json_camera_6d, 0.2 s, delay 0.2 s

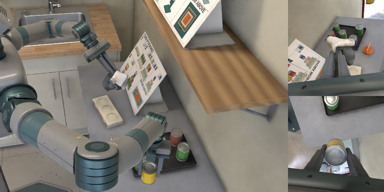R 20 288 1237, -6 75 65, 99 11 -4, 57. L -133 -103 1544, 62 78 11, -65 59 -48, 10. Base. Camera 1225, 6 -76 -65
{"right": {"position": [0.020, 0.288, 1.237], "rotation": [0.103, -0.646, 0.756, 0.993, 0.110, -0.042], "gripper": 0.057}, "left": {"position": [-0.133, -0.103, 1.544], "rotation": [0.438, -0.220, -0.871, -0.654, 0.587, -0.477], "gripper": 0.010}, "base": [0.000, 0.000, 0.000]}

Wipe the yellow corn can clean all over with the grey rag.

{"right": {"position": [0.008, 0.304, 1.223], "rotation": [0.150, -0.641, 0.752, 0.987, 0.141, -0.076], "gripper": 0.047}, "left": {"position": [-0.133, -0.103, 1.544], "rotation": [0.438, -0.220, -0.872, -0.655, 0.587, -0.477], "gripper": 0.006}, "base": [0.000, 0.000, 0.000]}
